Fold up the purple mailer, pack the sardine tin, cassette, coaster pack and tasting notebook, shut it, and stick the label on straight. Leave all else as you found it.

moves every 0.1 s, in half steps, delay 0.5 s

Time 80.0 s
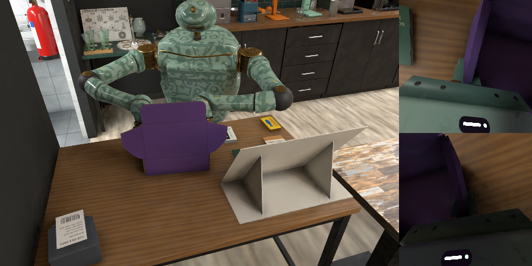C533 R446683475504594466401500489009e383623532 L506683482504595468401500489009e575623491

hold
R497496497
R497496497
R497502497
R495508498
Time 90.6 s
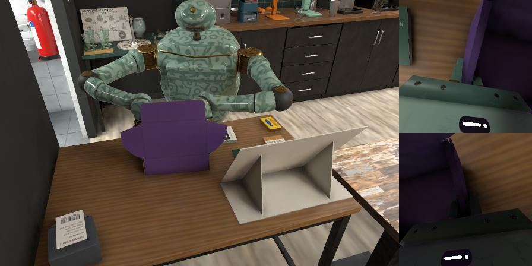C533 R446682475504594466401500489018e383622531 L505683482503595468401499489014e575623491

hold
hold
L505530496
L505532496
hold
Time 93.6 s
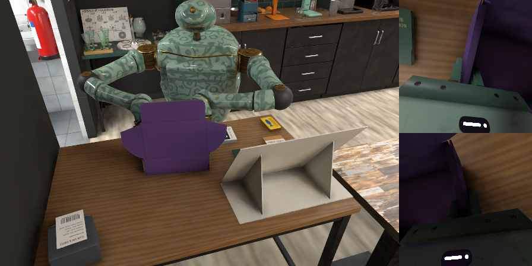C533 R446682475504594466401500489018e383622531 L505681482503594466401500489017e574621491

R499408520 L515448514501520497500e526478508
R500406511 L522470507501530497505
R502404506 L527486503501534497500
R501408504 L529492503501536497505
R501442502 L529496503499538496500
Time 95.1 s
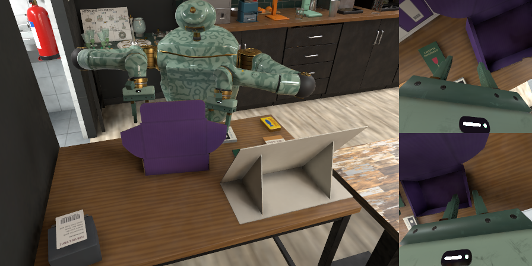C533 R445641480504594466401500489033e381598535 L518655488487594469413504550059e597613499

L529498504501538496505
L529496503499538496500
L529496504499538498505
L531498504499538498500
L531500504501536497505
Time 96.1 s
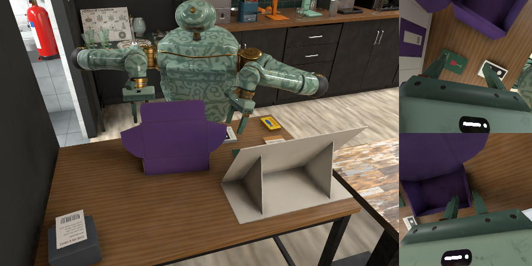C533 R445641481504594466401500489033e381598535 L534653489474595483466507594085e615620515

L531504504499538496503
L532506506499538498500
L532508506501538497500
L531508504501538496500
L531510504499538496503
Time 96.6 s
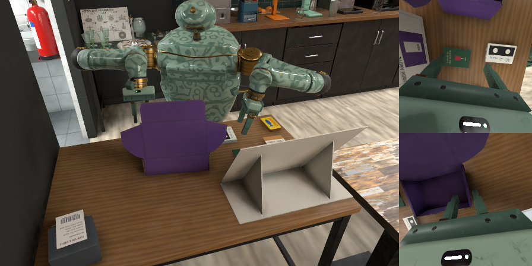C533 R445641481503594466401500489033e381598535 L542654490472596493500507600090e621621522

L533510503499536498503
L534512505501536497500
L534510505501538497500
L531510504501538496500
L533510503499538496500
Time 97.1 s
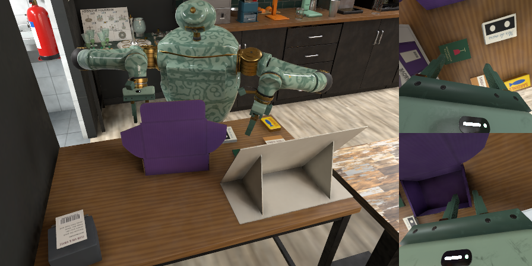C533 R445641481503594466401500489033e381598535 L550655491474597503535507593090e624621526

L533512503499538498500
L534512505501538497500
L533510503501538496500
L533510503499536496500
L533512503499536498500
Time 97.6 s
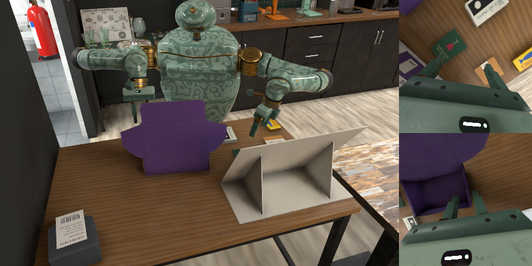C533 R445641481503594466401500489033e381598535 L558658492479597511565506576093e626621529

L534512505501538497500
L535510502501538496500
L533510503499538496500
L533510503499538498500
L533510503501538497500
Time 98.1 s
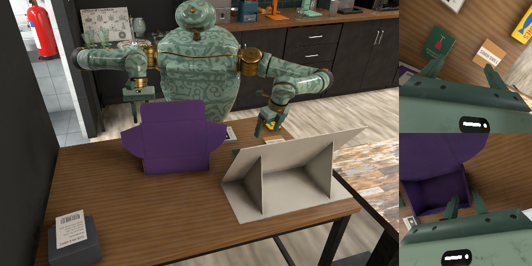C533 R445641480503594466401500489033e381598535 L567661492486598517587504549093e627621532

L532510501501534496500
L520506501499522498500
hold
hold
L500498500
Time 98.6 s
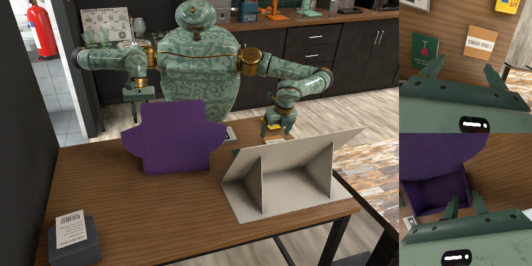C533 R445641481503594466401500489033e381598535 L576665493495598520599502516093e628621534

hold
hold
R501498502
hold
hold
R499498503
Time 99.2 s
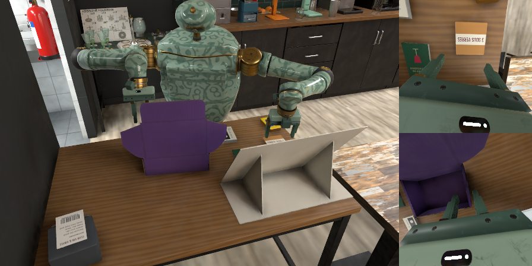C533 R445641481503594466401500489033e381598535 L580666493500598521600500500093e628621535

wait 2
R501500502 B498497504
B492490517
B485479533
B478469548
B474462559
B472460564
B473461562
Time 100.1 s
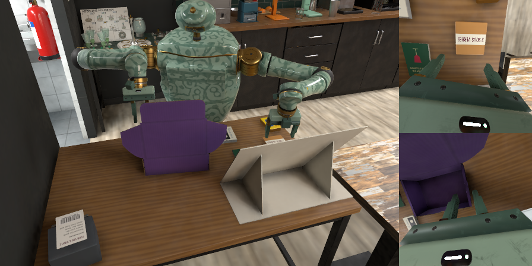C533 R446641481504594466401499488033e381598535 L581666493500598521600500500093e628621536

B476465554
B481473542
B488484526
hold
hold
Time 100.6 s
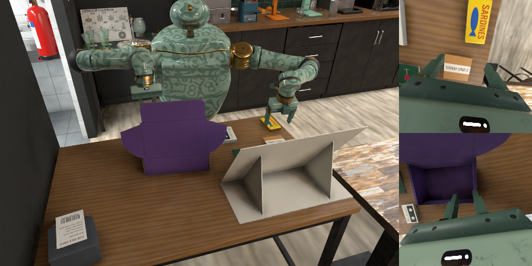C533 R454641486509594467404500471033e381598528 L584666522496598520598500518093e624621572

hold
hold
hold
hold
L498500501
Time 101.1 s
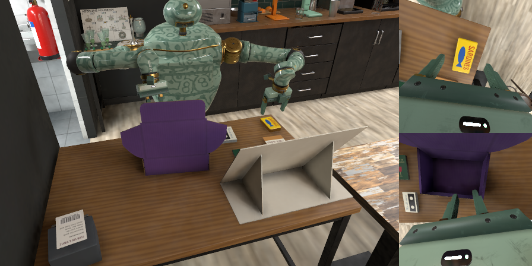C533 R459641491514594469409500459033e381598523 L584666543493598519595500530093e617621598

L497500503
L497500503
hold
hold
L499534504500504500500
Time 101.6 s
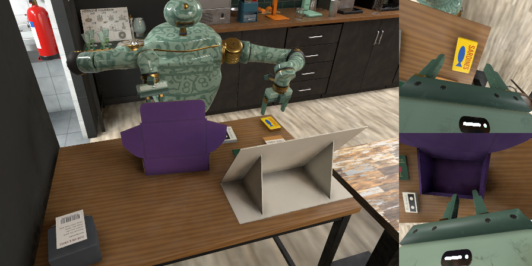C533 R459641491514594469409500459033e381598523 L584666543493598520595500530093e617621598

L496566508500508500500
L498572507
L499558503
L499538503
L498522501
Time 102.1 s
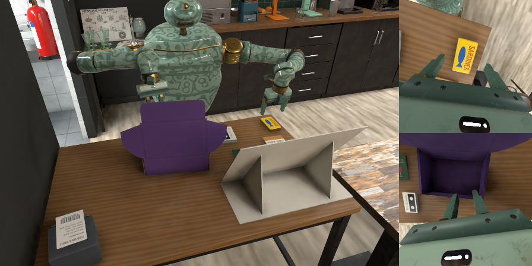C533 R459641491514594469409500459033e381598523 L584667543493598520595500530093e617621598

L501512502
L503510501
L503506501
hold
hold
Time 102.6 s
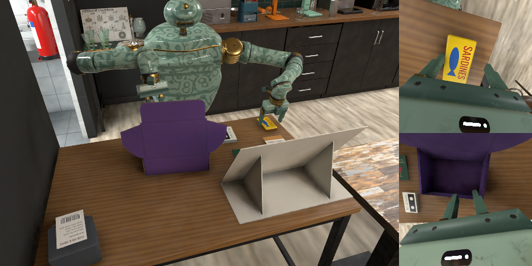C533 R459641491514594469409500459033e381598523 L583682544494598520596500527093e617626599

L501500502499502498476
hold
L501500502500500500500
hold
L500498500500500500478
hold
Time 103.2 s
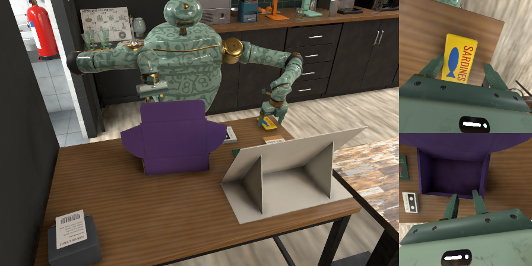C533 R459641491514594469409500459033e381598523 L583684544494598520596500527094e617626599

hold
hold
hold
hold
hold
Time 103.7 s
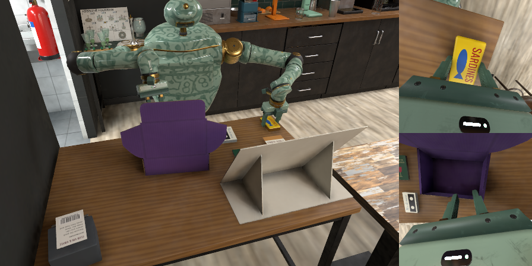C533 R459641491514594469409500459033e381598523 L583684544494598520596500526060e617626599

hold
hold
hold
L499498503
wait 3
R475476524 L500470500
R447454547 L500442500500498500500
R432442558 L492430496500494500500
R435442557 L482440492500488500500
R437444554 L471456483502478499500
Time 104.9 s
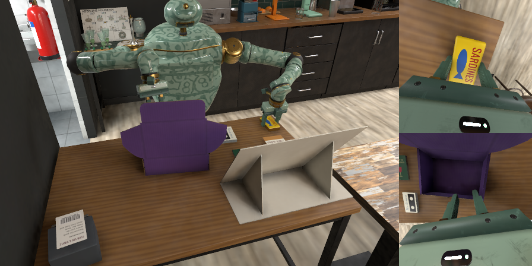C533 R459641491514594469409500459033e381598523 L583684544494598520597500526060e617626599

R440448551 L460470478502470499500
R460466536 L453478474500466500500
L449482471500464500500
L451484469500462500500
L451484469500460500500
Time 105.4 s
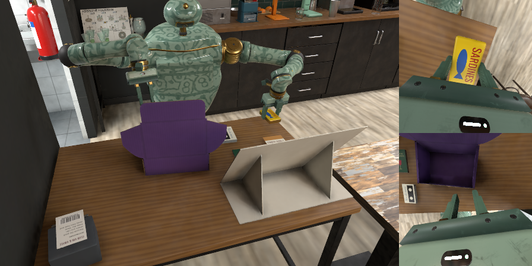C533 R447631501514594468409500459033e370593533 L581671543493598519595500530060e617623598

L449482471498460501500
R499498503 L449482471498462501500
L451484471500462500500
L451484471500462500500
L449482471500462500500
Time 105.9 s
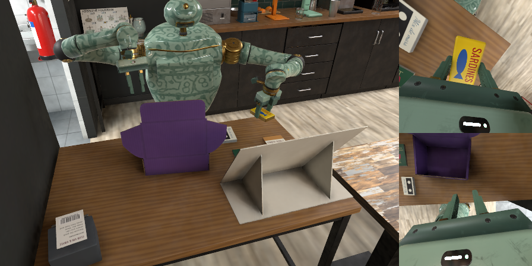C533 R439624508513594469409499459033e363591541 L570666536488598517581499558060e615625587

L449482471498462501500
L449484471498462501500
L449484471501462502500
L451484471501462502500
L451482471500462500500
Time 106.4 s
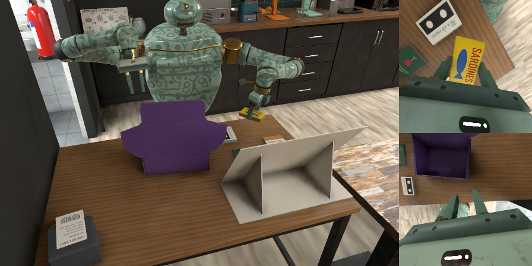C533 R439624508513594469409499459033e363590540 L557662528483598512556499583060e611625576

L451484471498462501500
L451486471498464501500
L453488470500462500500
L451488471500462500500
L451490471498462501500
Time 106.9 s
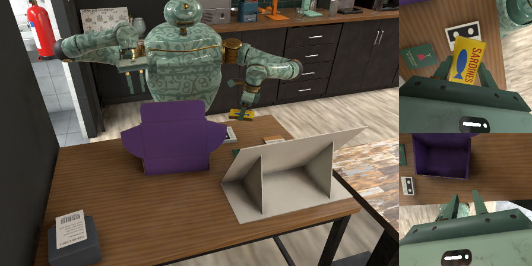C533 R439624508513594469409499459033e363590540 L543658521480598506524499597060e605623565

L451490471498462501500
L453492470500462500500
L453496470500462500500
L452498473498462501500
L452498473498462501500
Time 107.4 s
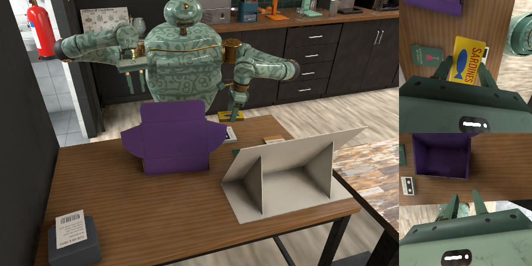C533 R439624508513594469409499459033e363590540 L531654512479598498489499599060e598620555

L454498472500462500500
L453500470500464500500
L453500470498464501500
L452500473498462501500e452492473
L452500473498462501500
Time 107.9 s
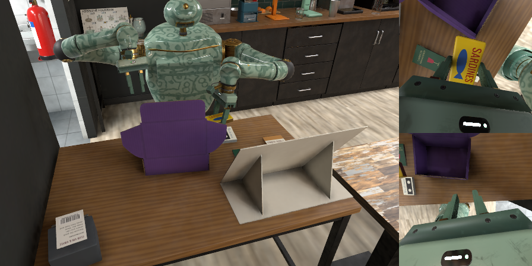C533 R439624508513594469409499459033e363590540 L518653504482598491455500589060e589616545

L454502472500462500500
L454500472500462500500
L454500472498462501500
L454500472498462501500
L455502474500462500500
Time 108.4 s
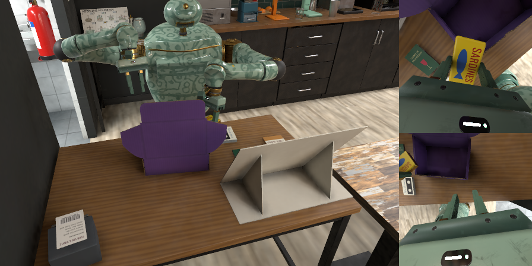C533 R439624508513594469409499459033e363590540 L506654496486598485427500569060e577612537

L454500472500462500500
L454500472498462501500
L455500474498464501500
L455500474498464501500
L455500474500462500500
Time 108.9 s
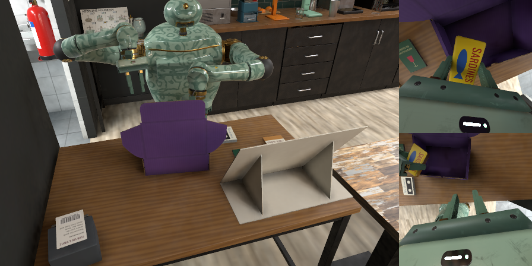C533 R439624508513594469409499459033e363590540 L493655489492598481408500539060e562608532

L455500476500464500500
L471500485498478501500
hold
hold
hold
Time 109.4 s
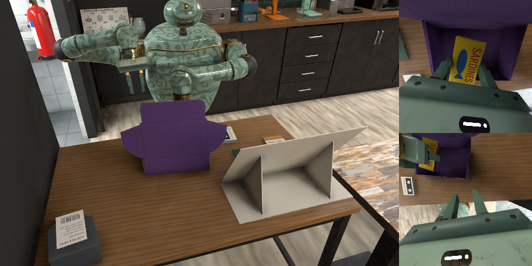C533 R439624508513594469409499459033e363590540 L481655481499598480400500506060e544605529

hold
L502532499
L504566499
L506582498
L503580497
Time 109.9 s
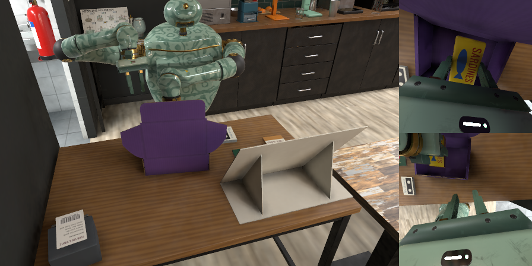C533 R439624508513594469409499459033e363590541 L475656477502598479401499488060e534604529

L504572499
L502562499
L503540501
L501520502
L501510502
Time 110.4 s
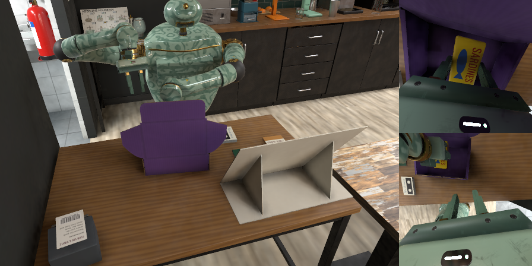C533 R439624508513594469409499459033e363591541 L476667477502598479401500489060e535611528

L500508500
L500510500
L501508502
L501506504
L501506502
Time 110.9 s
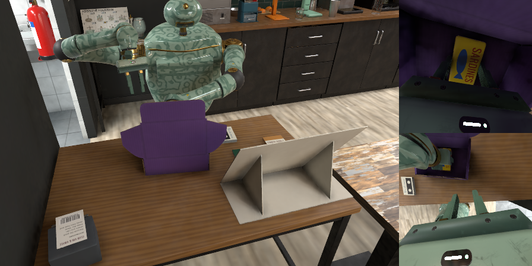C533 R439624508513594469409499459033e363590541 L476681476502598479401500489060e534619528

hold
hold
L501504502502500499510
L501502502502500499517
L499498503
L499492503
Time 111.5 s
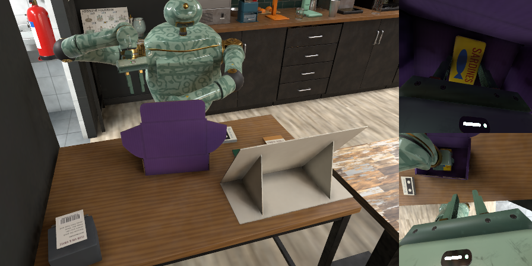C533 R439624508513594469409499459033e363590541 L476683476502598479401500489060e534620529

hold
L500490500
L500456500
L500416500
L503394501
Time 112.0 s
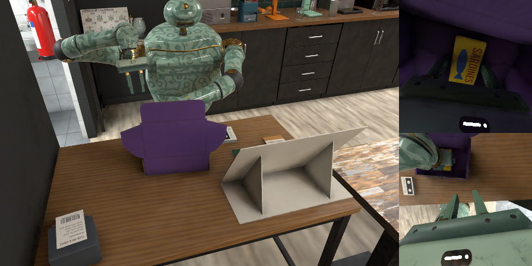C533 R439624508513594469409499459033e363591541 L476683476503598479401501489077e533620529

L506396504500500500504
L518414515
L537434527500498500508
L559458545
L576476558502498499508
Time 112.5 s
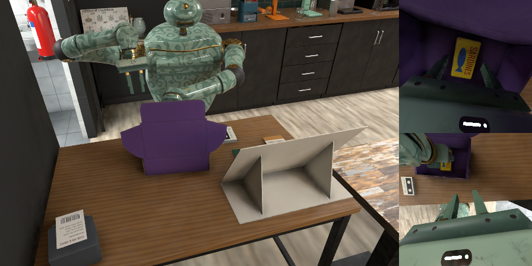C533 R439624508513594469409499459033e363590541 L476671476503598479401500489077e534615528

L583490566
L583494566502498499505
L581502567502496499500
L581510567
L580522565
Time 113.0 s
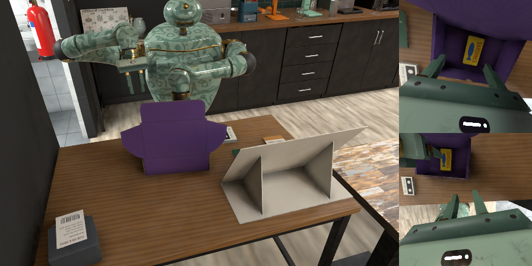C533 R439624508513594469409499459033e363591541 L485653483502598478401500488097e545602529

L580530563502498499500
L580538563503496501500
L578542564
L578544564502498499500
L572542559502498499500
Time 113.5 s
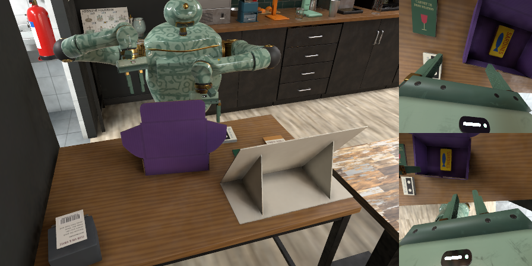C533 R439624508514594469409500459033e363591541 L507653500503598478401500486102e570598536

L546528541
L519512517
hold
hold
hold
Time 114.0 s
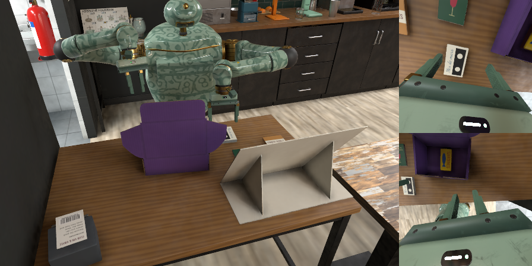C533 R439624508513594469409499459033e363591541 L527663516503598478401499484102e592603549

hold
L496534506
L493566511
L495572510
L498558505
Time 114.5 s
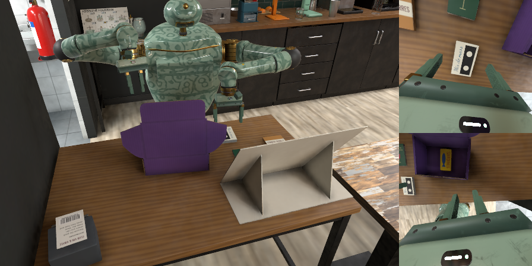C533 R439624508513594469409499459033e363590541 L531666519503598479401499484102e597606554

L499538504
L499522503
L500512500
L500510500
hold
